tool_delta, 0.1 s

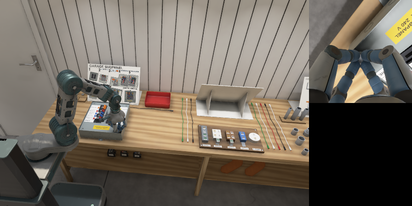R -228 1047 969, 0 100 1, 16 -1 99, 10, tips 0 -15 156, 15 0 157, 0 14 157, -14 0 156. Base. Camera 1939, 1 65 76, 100 -1 0

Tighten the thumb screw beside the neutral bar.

R500501510501500546490t500504499i493500497m500494498r506500498 B500500500
